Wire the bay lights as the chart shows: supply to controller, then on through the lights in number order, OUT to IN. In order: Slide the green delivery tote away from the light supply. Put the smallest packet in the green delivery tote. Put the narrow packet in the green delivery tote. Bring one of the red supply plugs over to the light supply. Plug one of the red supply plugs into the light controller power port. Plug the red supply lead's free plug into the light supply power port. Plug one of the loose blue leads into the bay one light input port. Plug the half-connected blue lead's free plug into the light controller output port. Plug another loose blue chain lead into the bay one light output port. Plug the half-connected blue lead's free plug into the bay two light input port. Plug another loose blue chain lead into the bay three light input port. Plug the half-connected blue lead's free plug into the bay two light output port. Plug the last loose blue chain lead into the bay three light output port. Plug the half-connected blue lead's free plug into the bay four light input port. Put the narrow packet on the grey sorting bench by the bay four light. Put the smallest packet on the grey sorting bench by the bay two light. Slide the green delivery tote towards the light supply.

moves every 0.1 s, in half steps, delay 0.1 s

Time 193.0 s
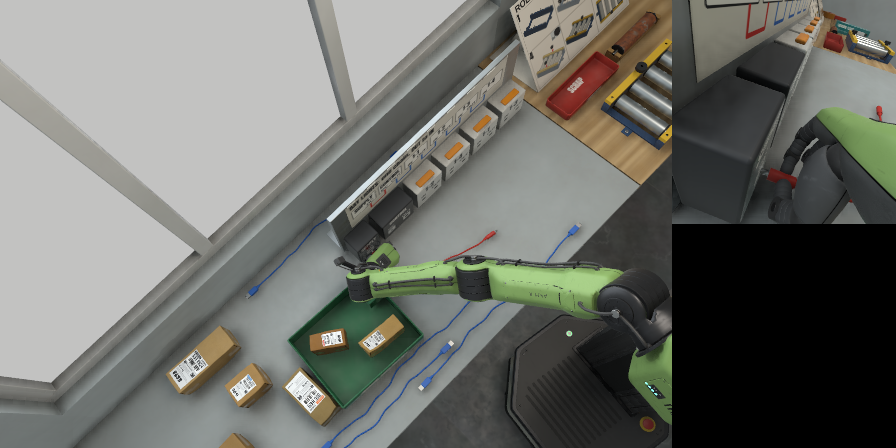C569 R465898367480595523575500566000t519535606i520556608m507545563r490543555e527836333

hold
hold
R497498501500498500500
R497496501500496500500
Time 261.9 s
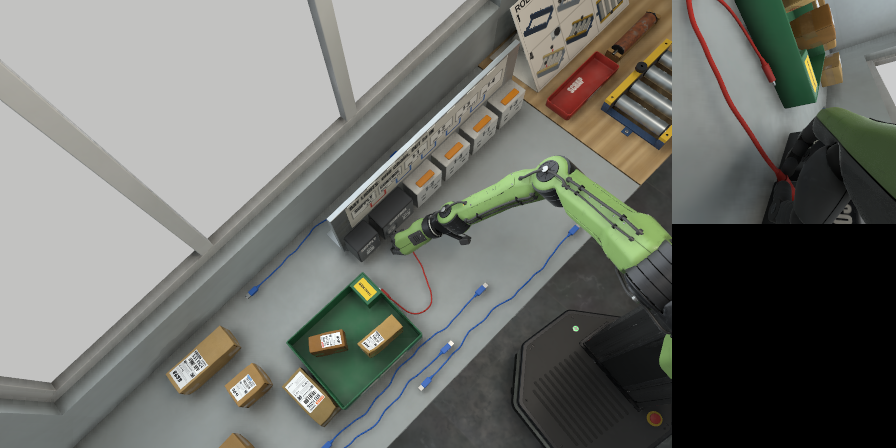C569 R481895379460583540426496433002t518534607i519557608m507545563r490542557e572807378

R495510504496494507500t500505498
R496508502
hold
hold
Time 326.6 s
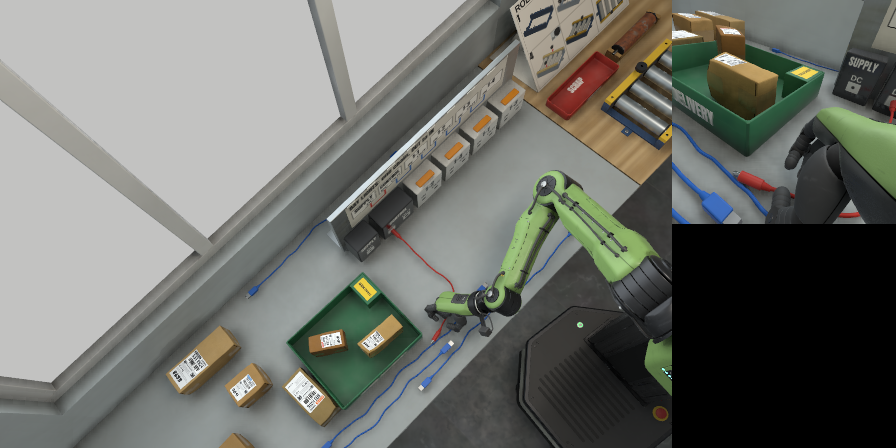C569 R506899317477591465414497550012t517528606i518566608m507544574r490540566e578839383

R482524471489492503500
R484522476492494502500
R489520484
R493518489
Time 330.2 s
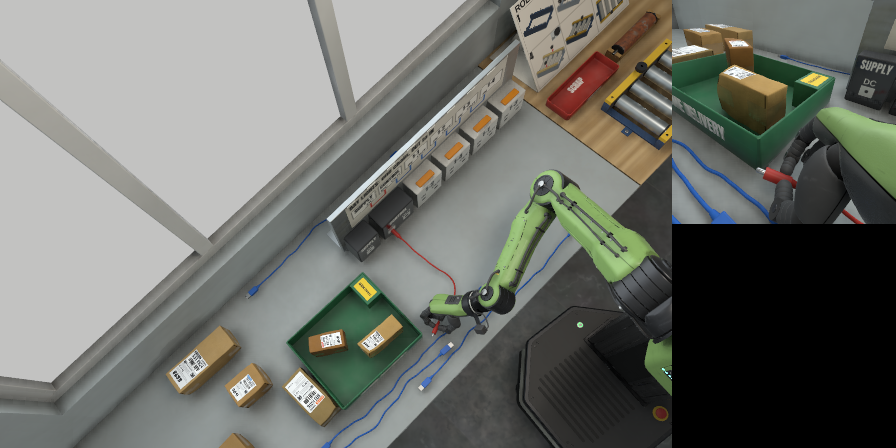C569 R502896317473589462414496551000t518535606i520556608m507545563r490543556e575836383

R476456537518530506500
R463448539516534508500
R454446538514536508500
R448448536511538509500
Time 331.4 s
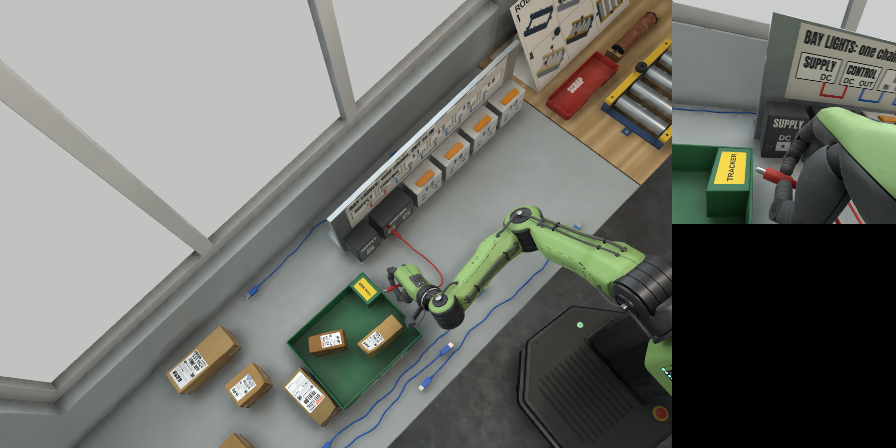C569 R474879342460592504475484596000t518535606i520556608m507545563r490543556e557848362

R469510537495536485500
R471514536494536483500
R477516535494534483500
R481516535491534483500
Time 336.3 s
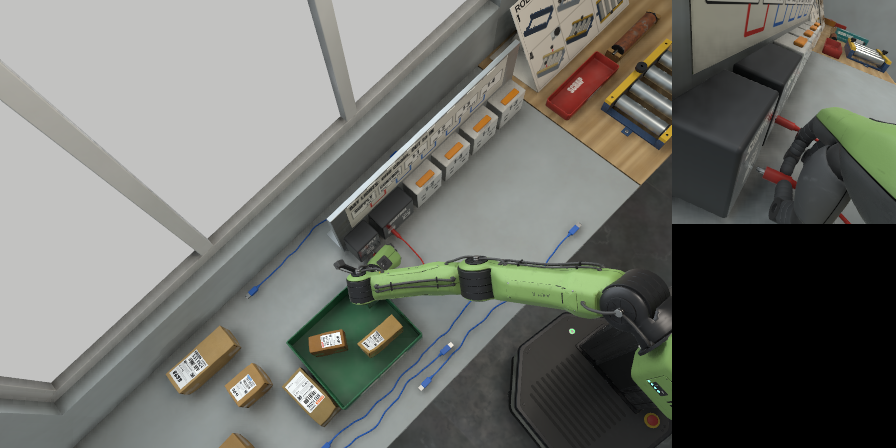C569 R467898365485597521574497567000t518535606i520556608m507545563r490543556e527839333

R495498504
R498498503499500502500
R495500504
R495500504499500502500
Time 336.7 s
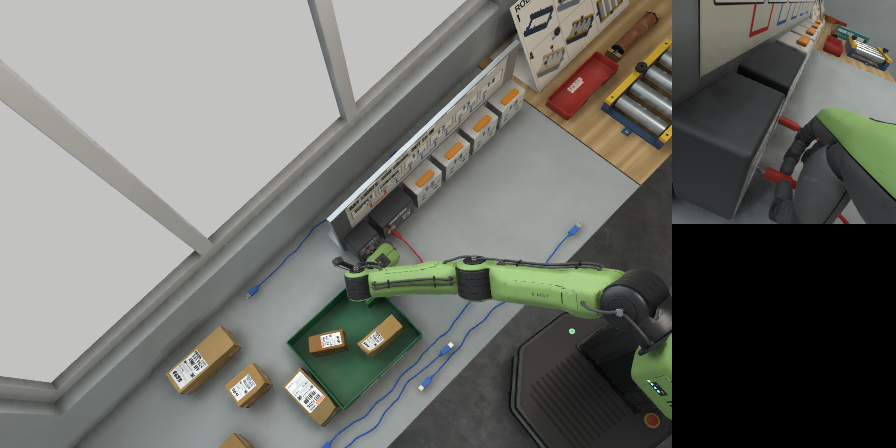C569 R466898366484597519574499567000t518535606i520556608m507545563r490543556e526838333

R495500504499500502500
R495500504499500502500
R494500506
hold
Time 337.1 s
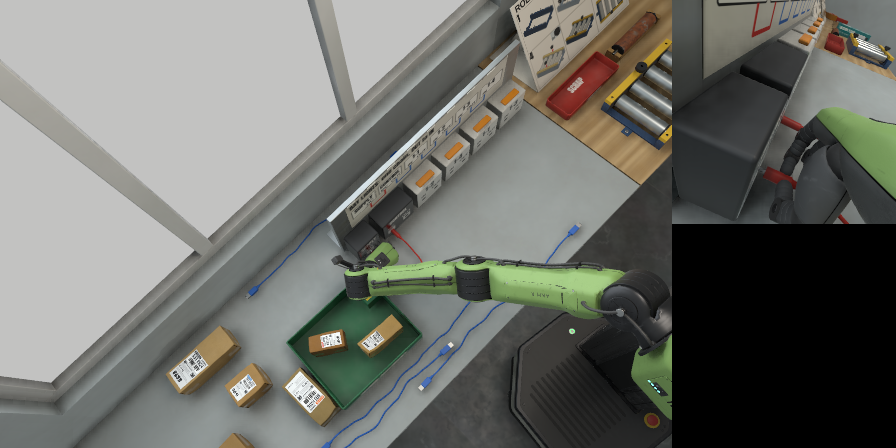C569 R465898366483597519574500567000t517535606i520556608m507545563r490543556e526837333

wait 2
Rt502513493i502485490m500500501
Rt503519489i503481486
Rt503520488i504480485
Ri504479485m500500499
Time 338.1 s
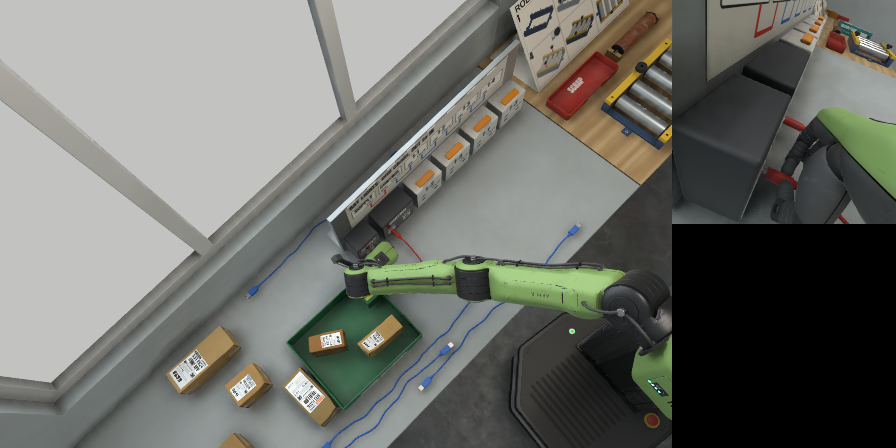C569 R465898367482597518574501567000t516535606i519555609m507545563r490543556e525836333

R489500510498500503500
R489500510498500503500
R489500510
R489498510498498503500
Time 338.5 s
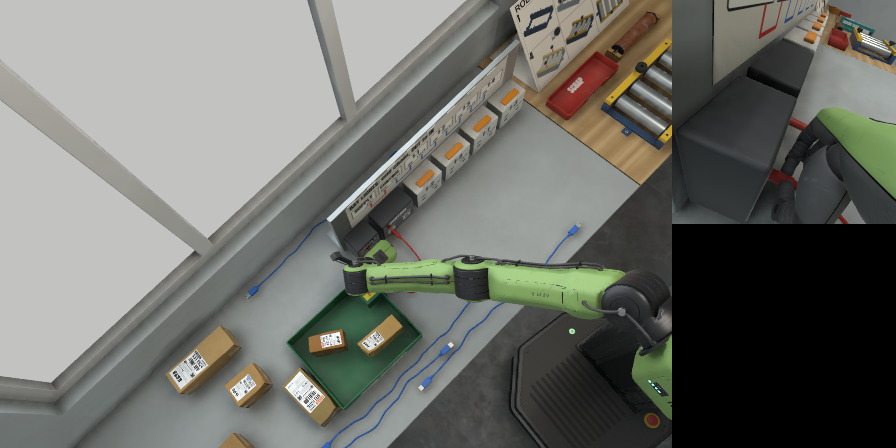C569 R464898368481597516575503566000t515536606i519555609m507545563r490543556e524835333

R488500509
hold
hold
R490500508
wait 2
R494500506500500500500
R497500505501500498500
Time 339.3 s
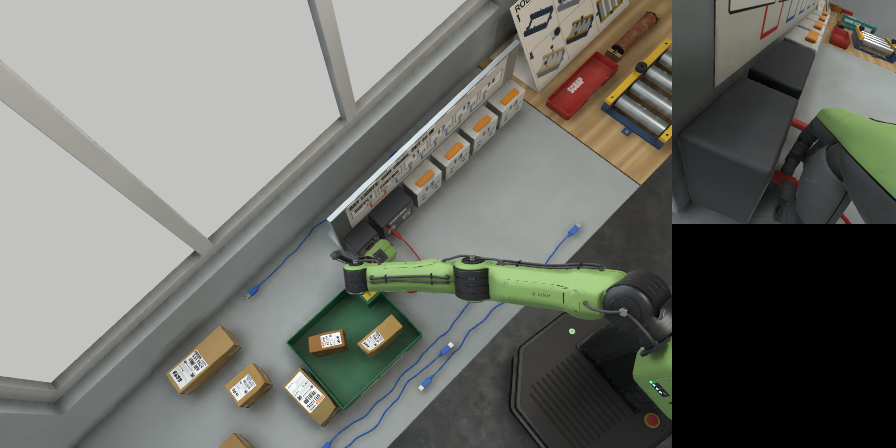C569 R463898368480597516574504567000t514536605i519556609m507545563r490543556e524835333

R499500502
R503500499501498498500
R504500498501498498500
R505500496501500498500
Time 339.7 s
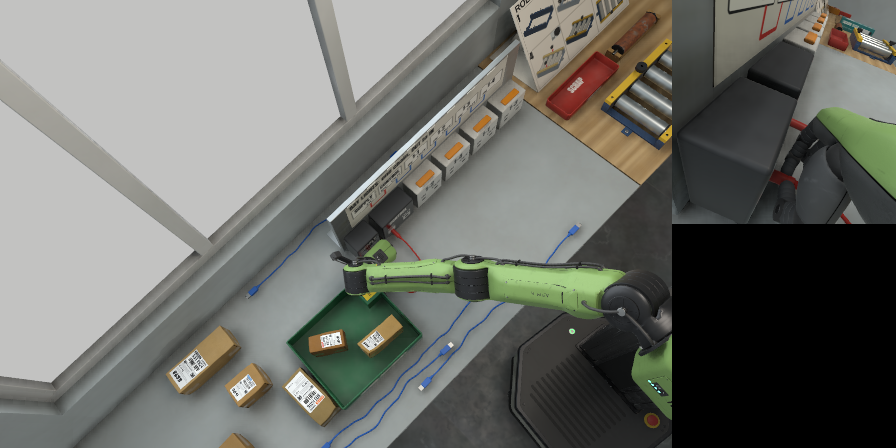C569 R464898368481597518574502567000t515536606i519555609m507545563r490543556e525836333

hold
hold
Rt504521487
hold
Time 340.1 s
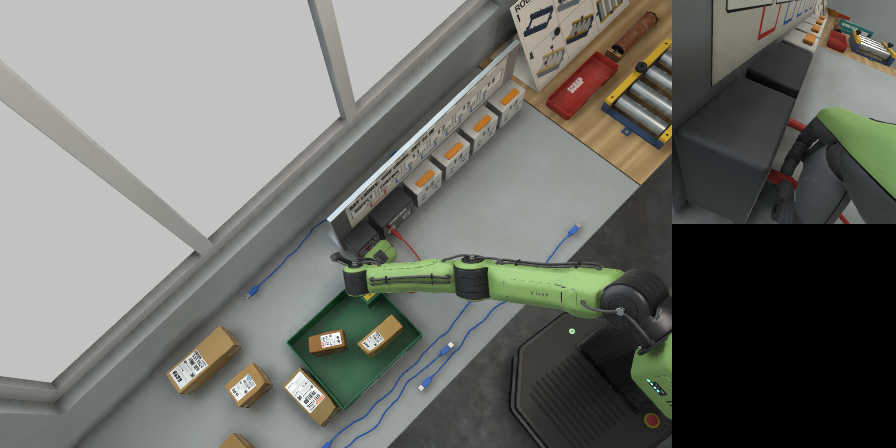C569 R464898367482597518575501567000t516535606i519555609m507545563r490543556e525836333

Rt502516491i503484489
Rt501506497i501494497
Rt500499500i500501500
Rt500498500i500502500
Rt500496501i500503500
Rt500496500i500504500
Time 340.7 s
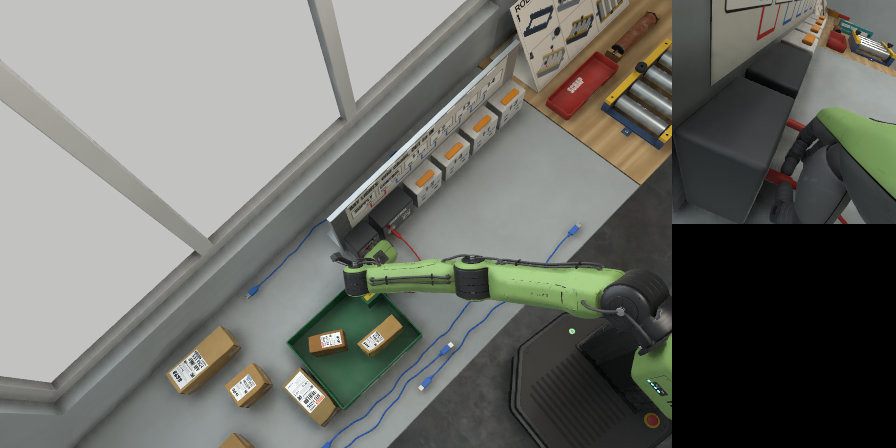C569 R464898367482597518575501567003t516533606i519558609m507545563r490543556e525836333

Rt500491500i498511499m500499505r500498504
Rt500496500i498509499m500498507r500497506
Rt501499500i499505499m500499509r500498506
Rt501501500r500500505
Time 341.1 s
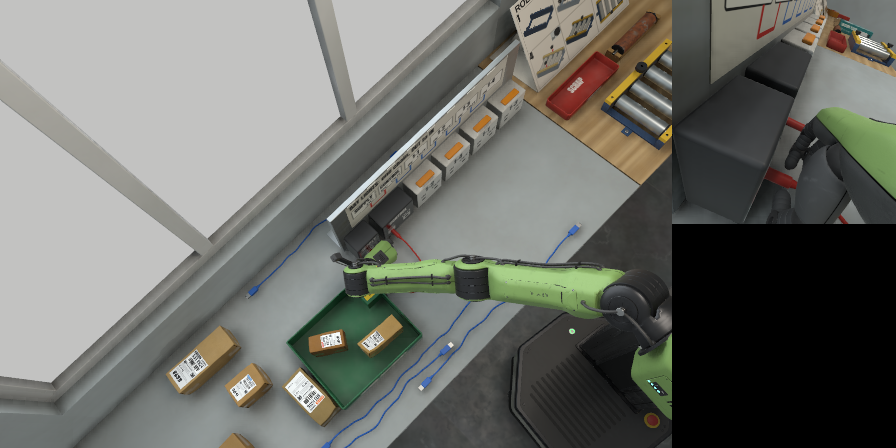C569 R464898367482597518574501567013t517527607i517567608m507543570r490540562e525837333

Rm500501504r500500504
hold
R500496500
R501480498499500497500
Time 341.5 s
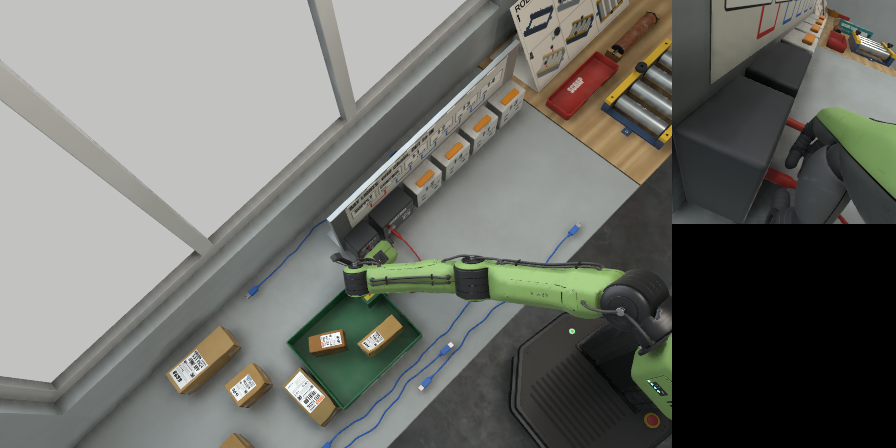C569 R464897367482597518575501567014t517527606i518567608m507544574r490540566e525837333

R502460497499502495500
R504452493494506490500
R508454491489510487500
R512464488483514485500
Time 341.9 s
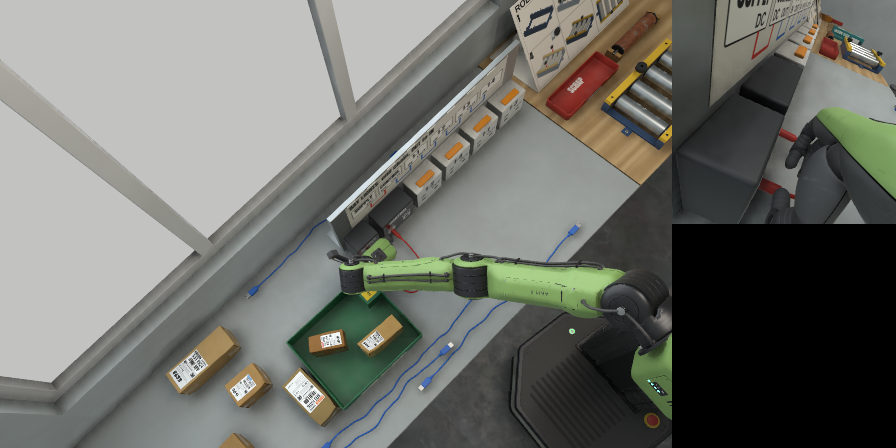C569 R465889366489598515577499564014t517527606i518567608m507544574r490540566e523832333

R513476487479516485500
R514484488478514487500
R514484488480512490500
R511486490485510494500
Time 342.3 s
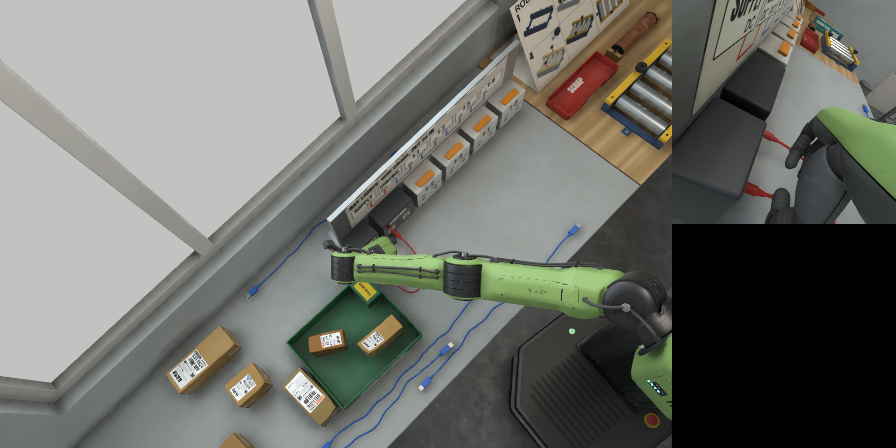C569 R468885363499600500583501556014t517527606i518567608m507544574r490540566e518822331

R509488493491506495500
R505494496495502497500
hold
hold
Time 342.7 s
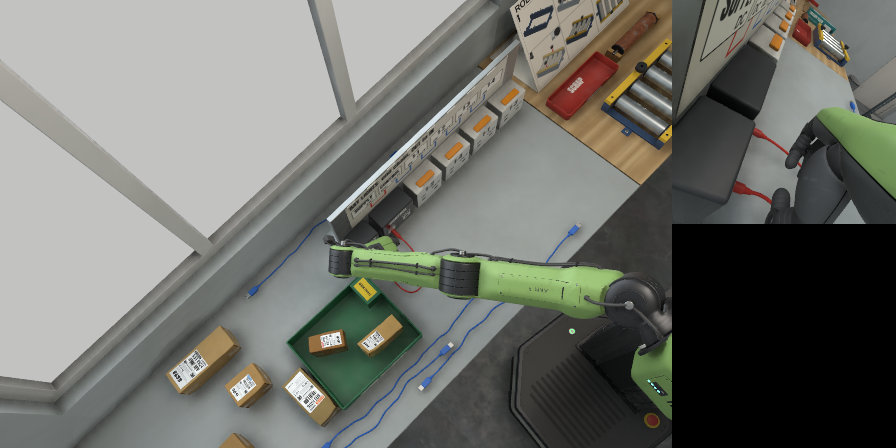C569 R469884362501600496584501553014t517527606i518567608m507544574r490540566e516818330

hold
R500500481502510501500t500502499i500498499
R495502465505516503500t500505498i500496498m500500499r500500499
R483500466510514511500t500502500i500498500m499500500r500500501
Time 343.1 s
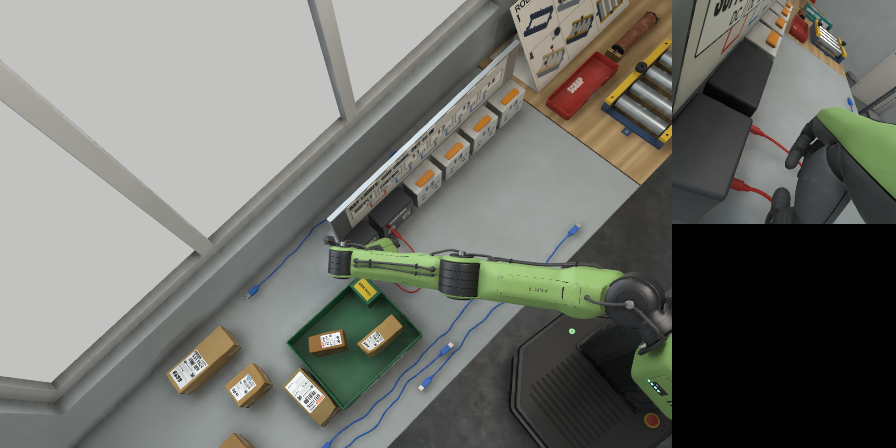C569 R469884358500600497587502549011t517529606i518565607m507544573r490540565e516818328

R470498480516504516500t500503499i500497499m500500499r500500499
R464498497520494521500t500498501i500501501m500500501r500500501
R464500506523488523500
R467502508524484526500
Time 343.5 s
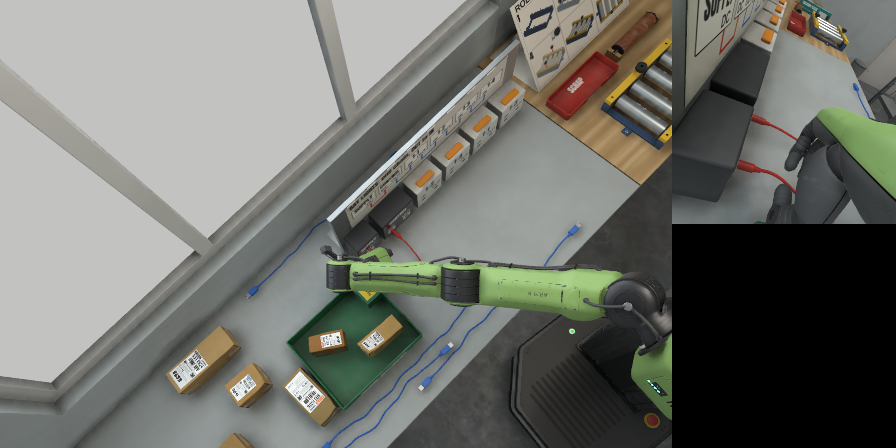C569 R462883357486598510586507551010t517529606i518565607m506544574r490540566e518825328

R475502506524482526500
R486502503525482524500
R495502504525482524500
R509504508524480522500
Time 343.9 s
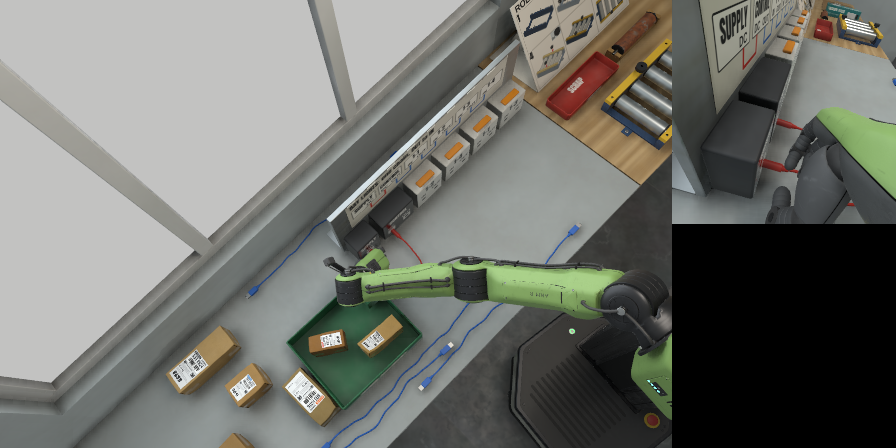C569 R457884359467591524577511563011t517528606i518565608m506544574r490540566e527838334

R520502514525480520500
R534502525527480516500
R546500532529480515500
R554502535529480510500
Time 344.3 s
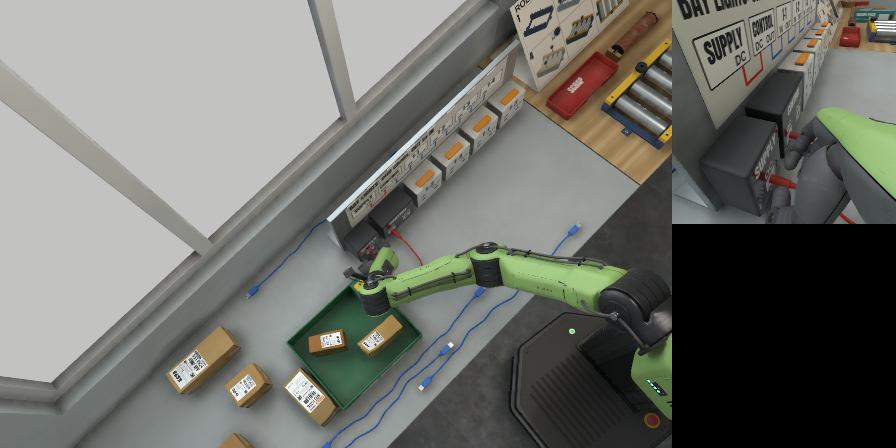C569 R463884364452580535566506575011t517528606i518565608m506544574r490540566e539846347

R552502533525482505500
R545504527520486502500
R534504518513492501500
R518502509
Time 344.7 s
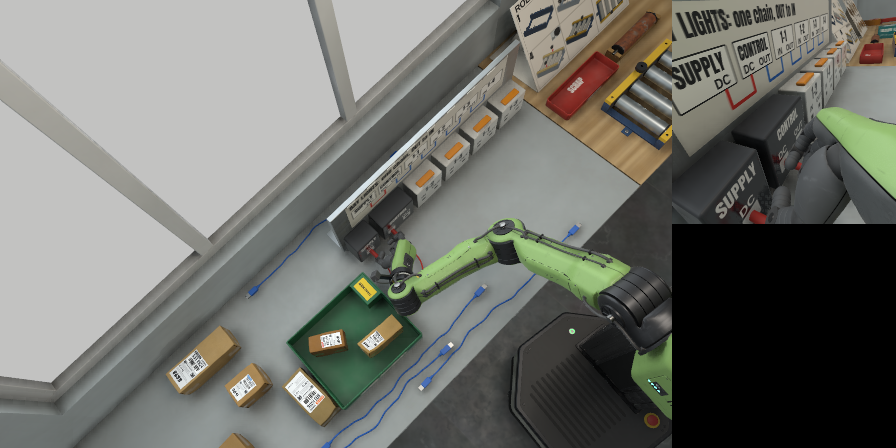C569 R472884369446573541557497582011t517528606i518565608m506544574r490540566e549846359

hold
R500500500500500500500
hold
hold
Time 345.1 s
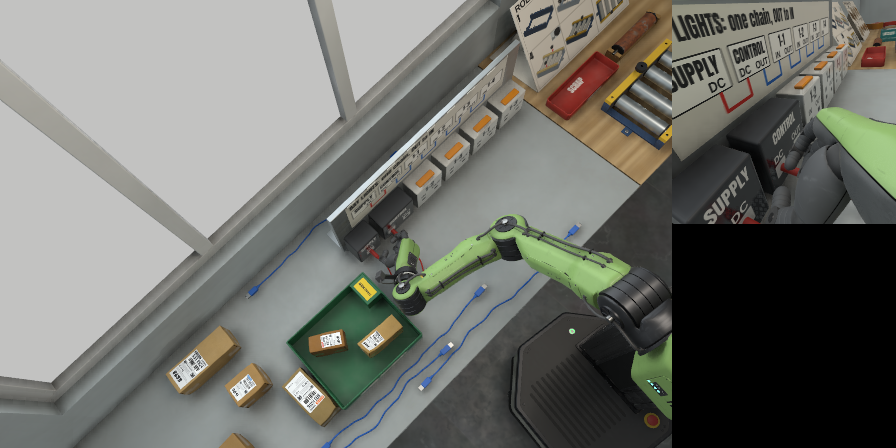C569 R473884370445573542557496582011t517528606i518565608m506544574r490540566e550845360

B499500500
B491500500
B477500500
B466500501
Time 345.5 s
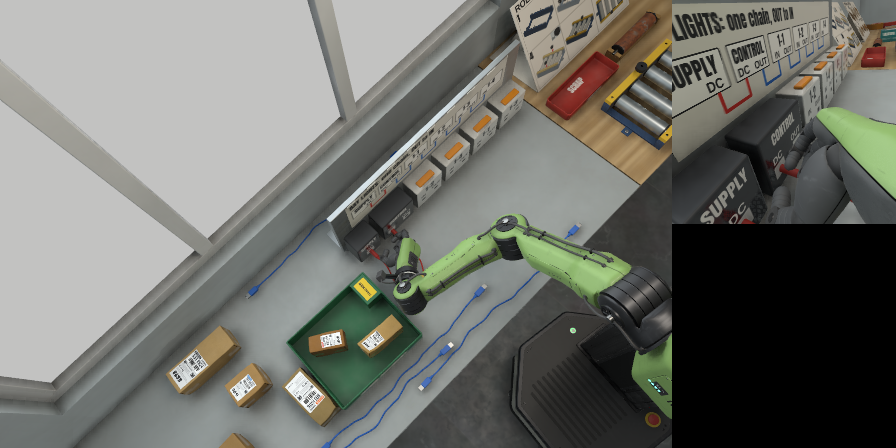C569 R475885372446573542557495582011t517528606i518565608m506544574r490540566e553845362

B467500501
B480500501
hold
hold
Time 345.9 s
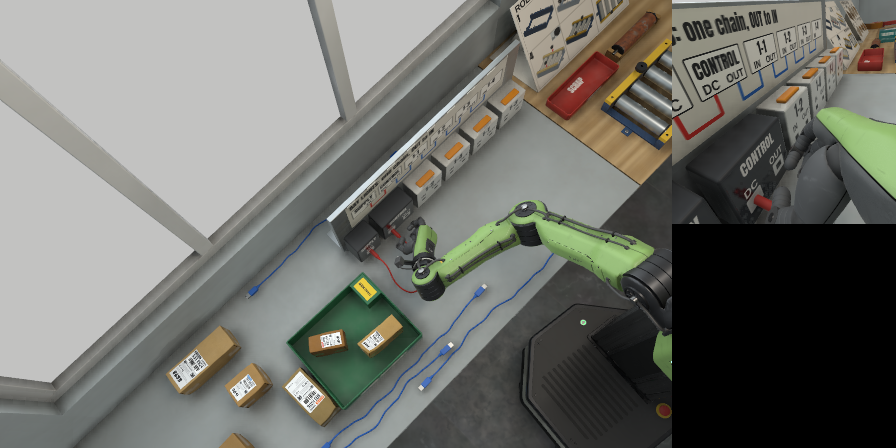C569 R484884378445573542557496582011t517528606i518565608m506544574r490540566e560845367

hold
hold
hold
hold
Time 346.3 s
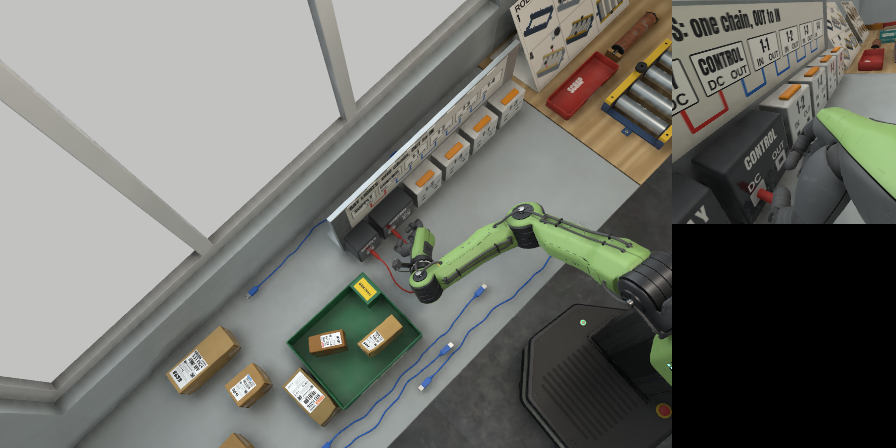C569 R484884377445573542557496582011t517528606i518565608m506544574r490540566e560845367

hold
R492512505496508495500
R487524513492516493500
R480538518487522490500
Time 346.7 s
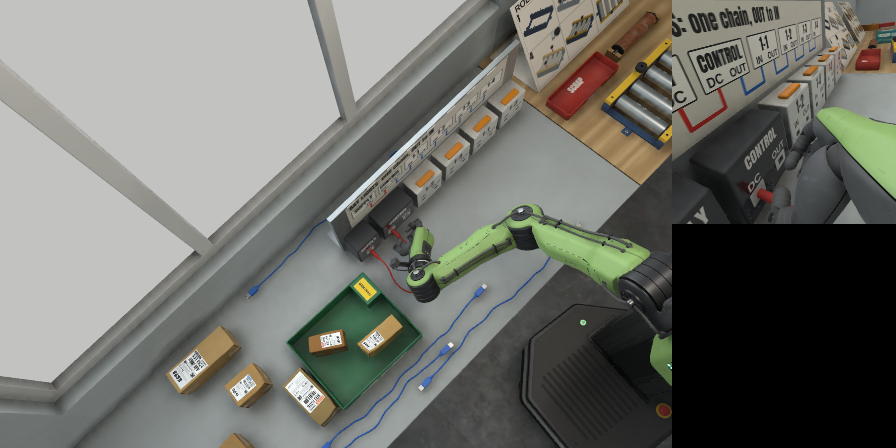C569 R482887378450575542561496579011t517528606i518565608m506544574r490540566e558846364

R476544521485522486500
R479542515485520486500
R487532511487514490500
R493526508491506495500
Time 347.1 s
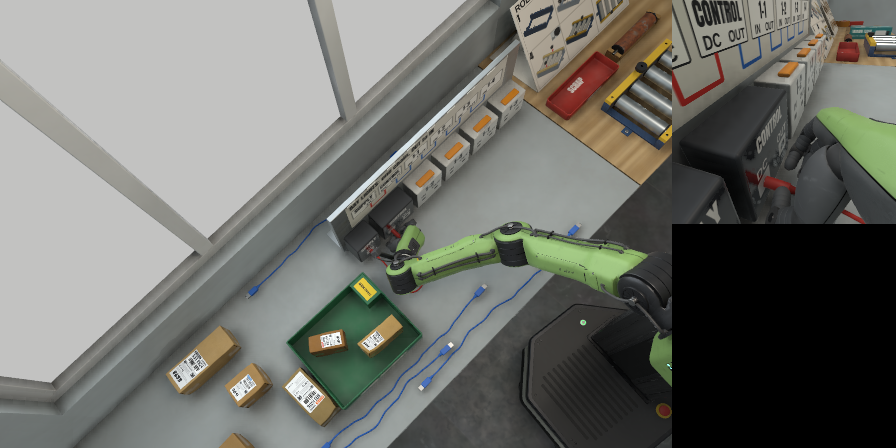C569 R479895382462583540571499570011t517528606i518565608m506544574r490540566e550847354

R497520505
R499512502497500501500
hold
R501500498500500500500
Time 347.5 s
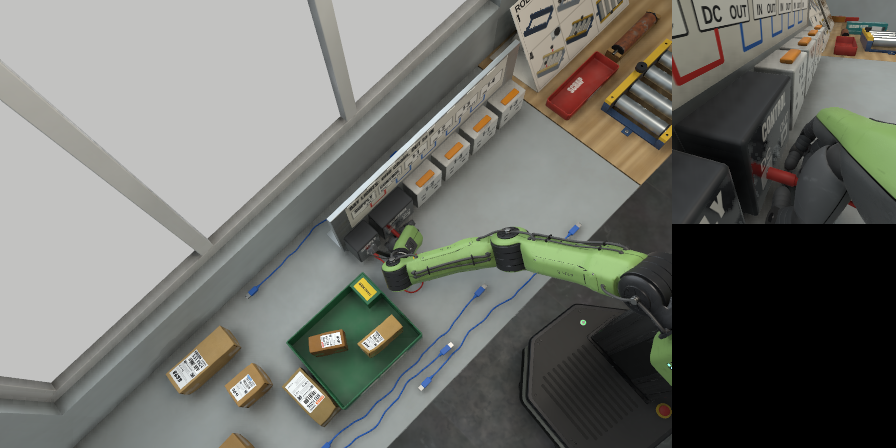C569 R478898382463584539572500570011t517528606i518565608m506544574r490540566e549847353

hold
Rt500504500i500496500
R500500500t500505500i500495500
Ri500495500
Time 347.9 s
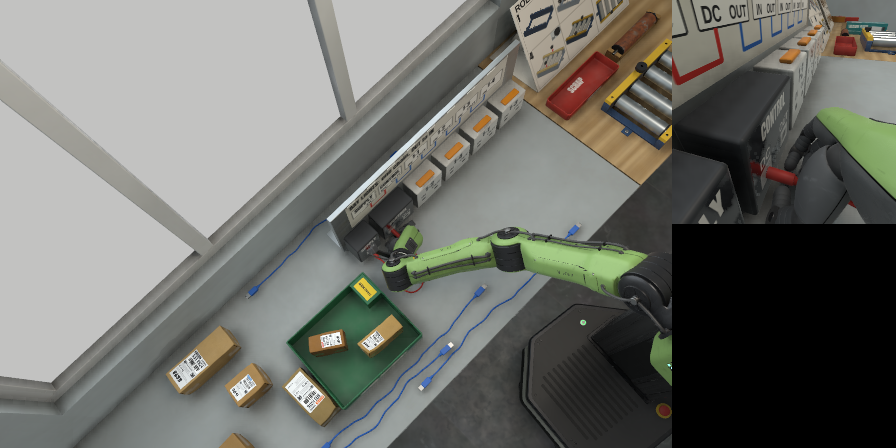C569 R478898382463584539572499570007t517531606i518562608m506544574r490540566e549847353

Ri500495500
Rt500501500i500495500
Rt500502500i500500499
Rt500503500i500501499
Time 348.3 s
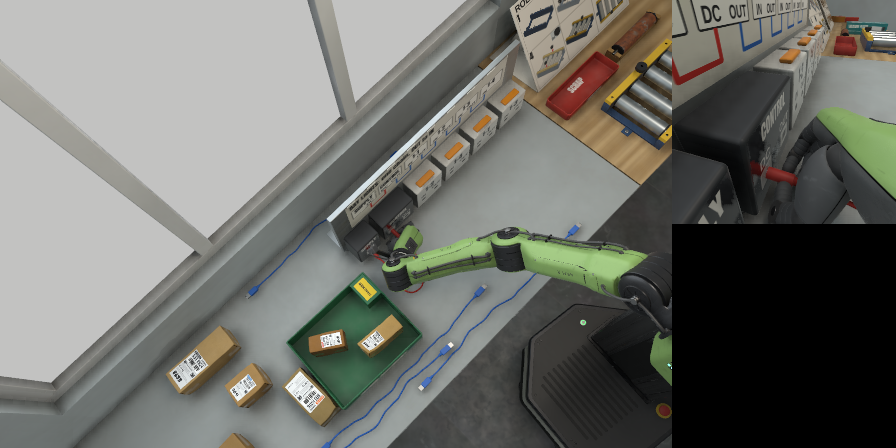C569 R479898382463584539572499570002t517534606i518559608m506544574r490540566e549847353

Rt500499500i500499500
Rt501501498i501494498m500500499r500500499
Rt501505497i502491497m500500497r500500497
Rt501508496i502490495m500500497
Rt501505498i501495497m500500497r500500497
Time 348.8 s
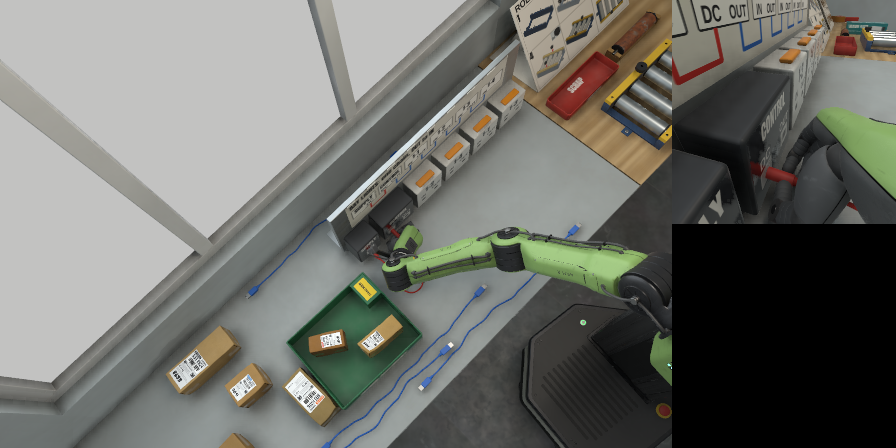C569 R479898382463584539572499570001t518535606i519557607m506544572r490540564e549847353

Rt501506497i501494497m500500497r500500497
Rt500502499i500497499m500500497r500500497
Rm500500497r500500497
Rm500500497r500501497
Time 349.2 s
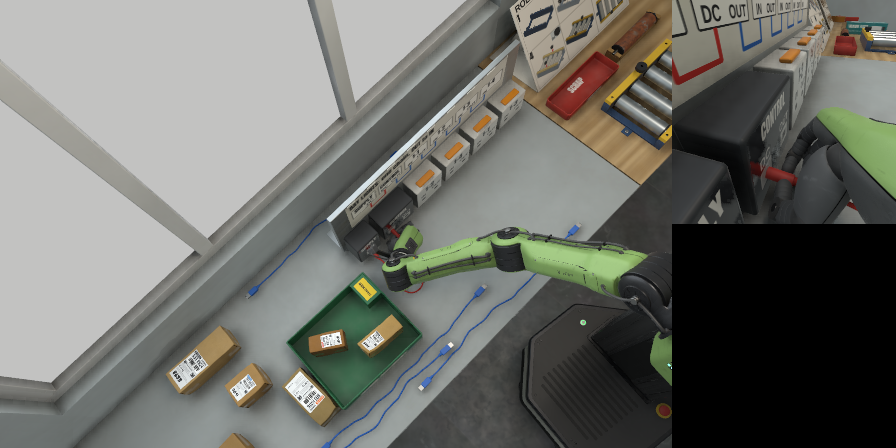C569 R479898382463584539572499570001t518535606i519557608m507544568r490540561e549847353

Rm500500497
Rt500503499i501496498m500500497r500501498
R498500499499498497500t500507497i501493496m500501498r500501499
R498500499498496492500t501511494i502489493r500501499
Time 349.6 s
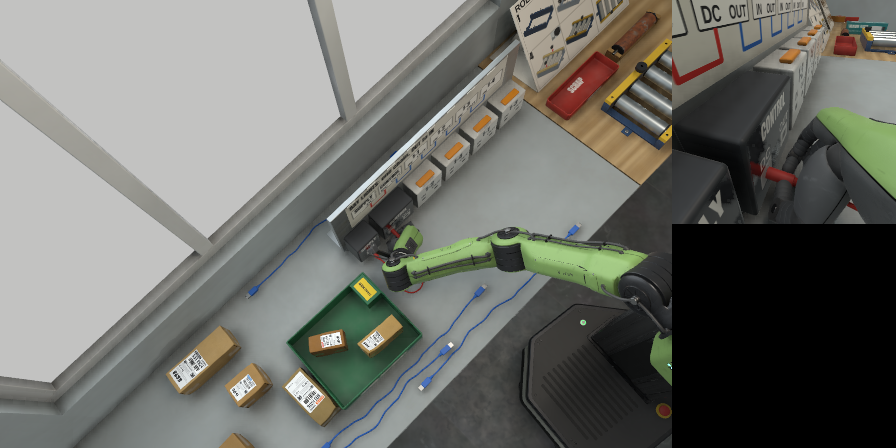C569 R479898382463584539572499570001t518535606i518557608m507544564r490541557e549847353

R498498499496496491500t502513493i503487492r500501499
R500498500498496492500t502514492i504485491m500500499r500501499
R498498499499498495500t502516491i504483489
R497500501t502517490i504482488
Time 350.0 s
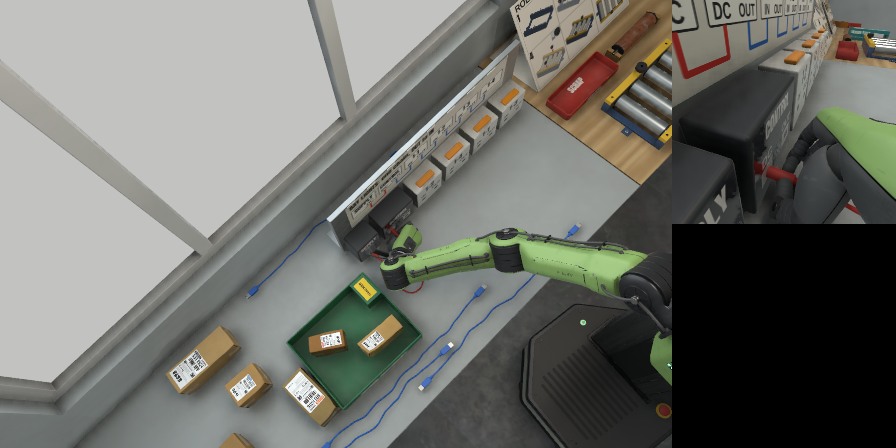C569 R479898382467587536570496572000t518536605i518557607m507545563r490543556e548846352

R496500502
R492500505499498502500i504481487
R490498506
R489498507
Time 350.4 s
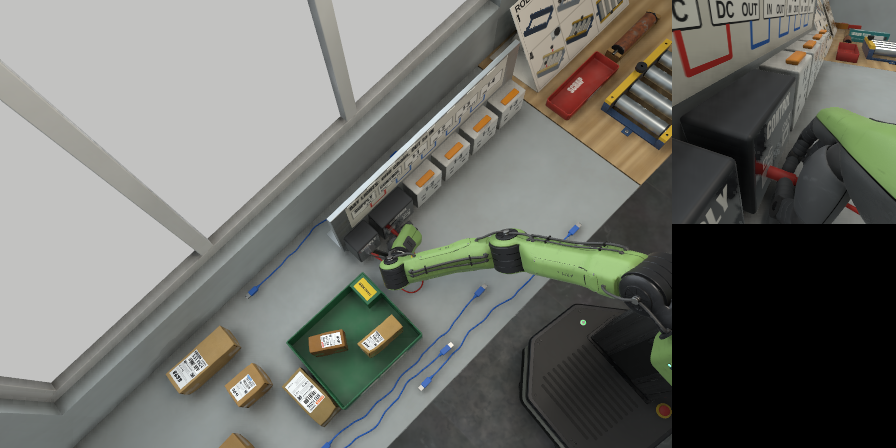C569 R478899382467587536570497572000t518537604i518557607m507545563r490543556e548846351

R488498509499500502500
R487498511
hold
R486500508499498502500
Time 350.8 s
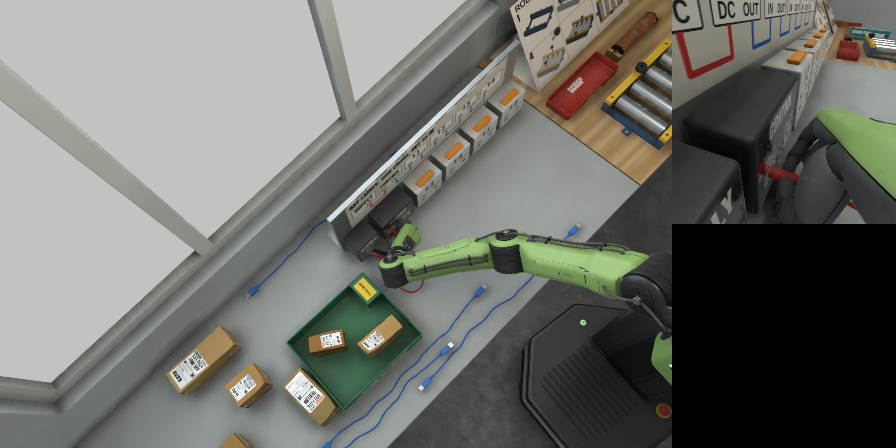C569 R478898383467587536570498571000t517537604i518558607m507545563r490543556e547846351

R488500509
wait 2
R491500507501498498500
R497500505
R499500502
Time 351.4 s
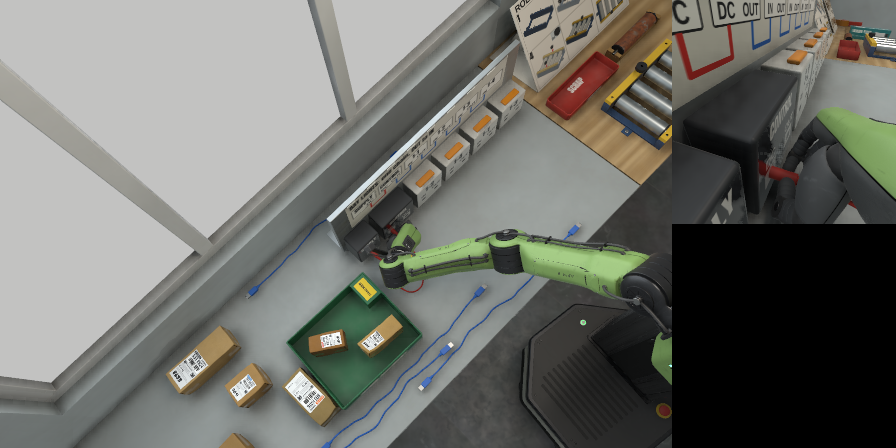C569 R478898383467587536570498571000t517537604i518558608m507545563r490543556e548846352

R501500498501500498500
R502500497
R502500497
R502500497
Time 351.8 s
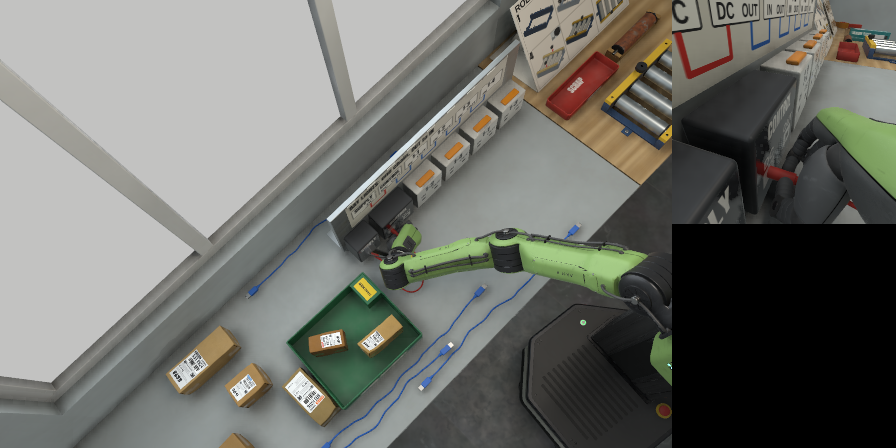C569 R478898383467587536570497571000t518537605i519558608m507545563r490543556e548846352

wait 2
Rt501509495i502490494
Rt499500500i500499500
Rt500498500i500501500
Rt500497500i499502500
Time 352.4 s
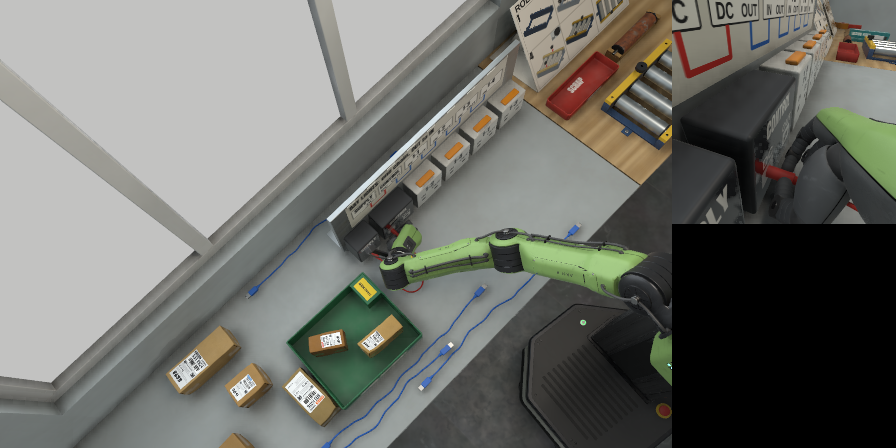C569 R478898382467587536570497571001t518536605i519559608m507545563r490543556e548846352

Rt500496500i499503499
Rt500493501i499507499m500499503r500499502
Rt499494502i499507500m500499506r500499505
Rt499496501i499504500m500500506r500498506
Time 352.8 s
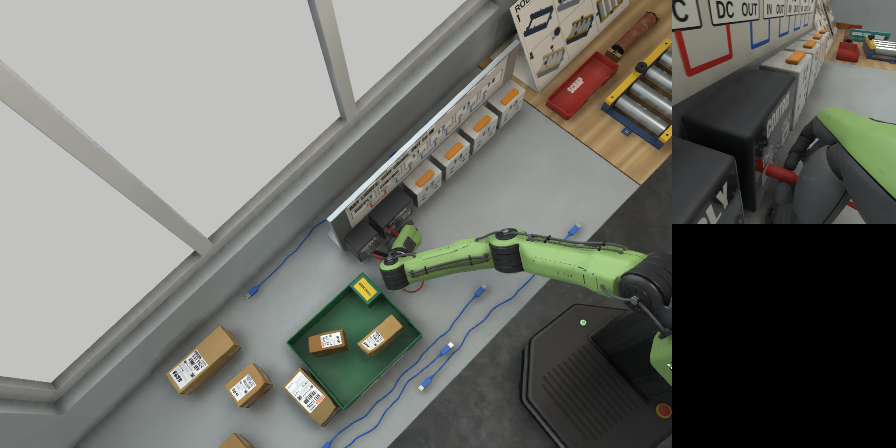C569 R478898382467587536570497571011t518529606i518566607m507544566r490542559e548846352

Rm500500506r500499506
Rm500500505r500499505
Rm500500504
hold
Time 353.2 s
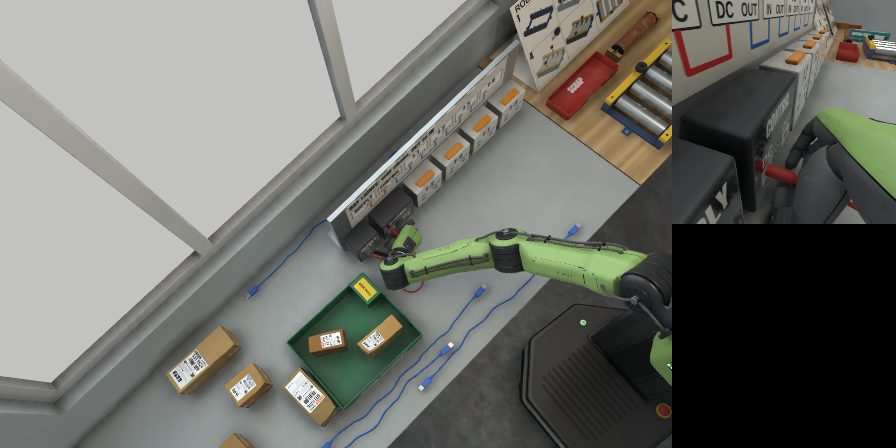C569 R478898382467587536570496571013t518528606i517567608m507544573r490540565e548846352

R503488499501500498500
R504466498504500498500m499500502
R505452496509498501500
R509452493512492507500m500500501
